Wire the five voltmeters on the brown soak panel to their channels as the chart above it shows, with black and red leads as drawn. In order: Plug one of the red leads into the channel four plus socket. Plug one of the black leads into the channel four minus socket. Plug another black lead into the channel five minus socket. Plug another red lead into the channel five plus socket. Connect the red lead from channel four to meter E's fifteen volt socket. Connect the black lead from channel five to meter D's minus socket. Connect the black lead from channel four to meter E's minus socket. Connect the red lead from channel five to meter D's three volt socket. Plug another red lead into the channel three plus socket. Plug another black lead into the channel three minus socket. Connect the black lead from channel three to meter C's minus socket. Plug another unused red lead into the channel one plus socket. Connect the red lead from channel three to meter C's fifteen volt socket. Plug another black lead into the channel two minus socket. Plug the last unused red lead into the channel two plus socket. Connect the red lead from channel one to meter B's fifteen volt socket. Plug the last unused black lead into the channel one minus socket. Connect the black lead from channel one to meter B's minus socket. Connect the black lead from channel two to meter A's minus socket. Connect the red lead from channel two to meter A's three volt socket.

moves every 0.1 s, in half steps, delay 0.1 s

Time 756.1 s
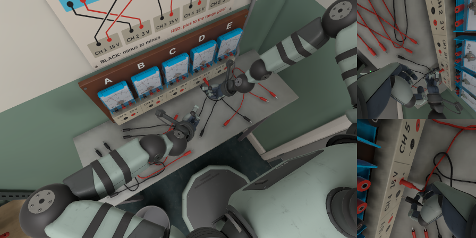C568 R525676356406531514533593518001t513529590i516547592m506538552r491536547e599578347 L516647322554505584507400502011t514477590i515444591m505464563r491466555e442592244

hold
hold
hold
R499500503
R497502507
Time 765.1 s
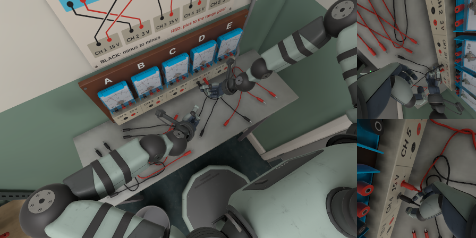C568 R526675357406531514533593518011t512523604i513555605m506536562r492534555e600578347 L516647322554505584507400502011t514477590i515444591m505464563r491466555e442592244

Rt500504500i500495500
Rt500503500i501494500
Rt500503500i501494500
Rt500503500i501494499
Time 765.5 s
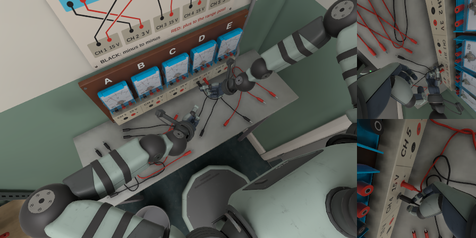C568 R526675357406531514533593518003t513527604i513549606m506536562r492534555e600578347 L516647322554505584507400502011t514477590i515444591m505464563r491466555e442592244

Rt500504500i501493499
Rt500504500i500498499
Rt500504500
R498496504t500504500
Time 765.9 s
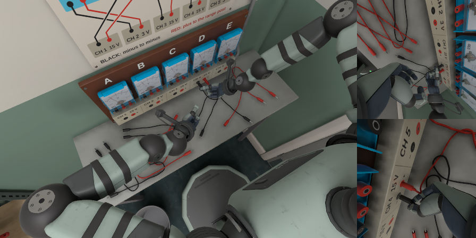C568 R526675357406531514533593518000t513531604i513546606m506536562r492534555e600578347 L516647322554505584507400502011t514477590i515444591m505464563r491466555e442592244

R494494509t501506498i502489497
R491494513t502517493i504478490m500500498r500500498
R489492516t504527486i506469482m500500497
Rt505528485i507469481r500500497
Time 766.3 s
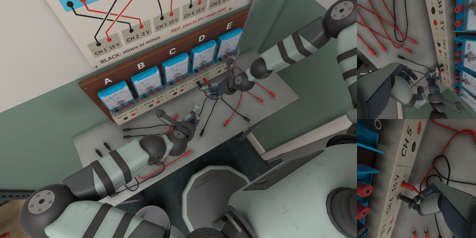C568 R525675358406531514533593518000t512534604i514543605m506536562r492534555e600578347 L516647322554505584507400502011t514477590i515444591m505464563r491466555e442592244

Rm500500497
R493492516t506524487r500500498
Rm500500497r500500498
Rr500500498
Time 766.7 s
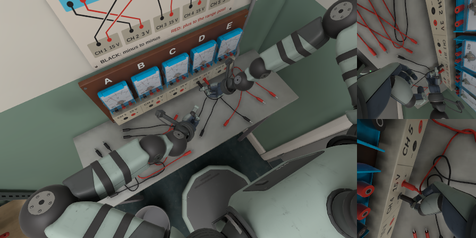C568 R525676358406531514533593517000t509538602i515540604m506537558r492534552e599578347 L516647322554505584507400502011t514477590i515444591m505464563r491466555e442592244

Rm500500497r500500498
Rr500500498
Rm500500498r500501498
Rm500501498r500501498
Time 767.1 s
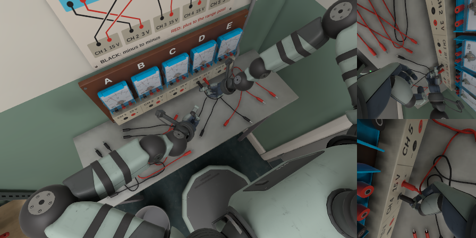C568 R525676358406531514533593517000t507539602i515539604m506537555r492534550e599578347 L516647322554505584507400502011t514477590i515444591m505464563r491466555e442592244

hold
R492490514r500501499
R492492514
Rr500501499
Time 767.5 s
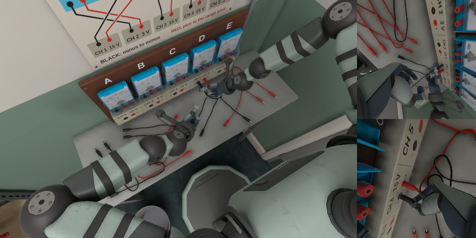C568 R525676358406531514533593517000t507539601i515538604m506538553r492535548e599578347 L516647322554505584507400502011t514477590i515444591m505464563r491466555e442592244

R494492513
R492490517
R488490522
R484488527
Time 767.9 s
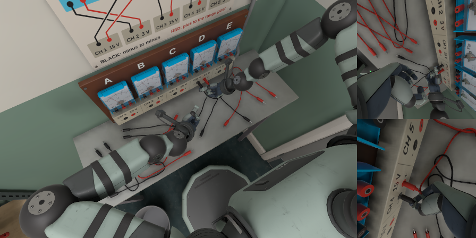C568 R524676358406531514533593517000t507540601i515538604m506538553r492536547e599578347 L516647322554505584507400502011t514477590i515444591m505464563r491466555e442592244

R483486532i506474483
R485488528t509520489
R487488527
hold
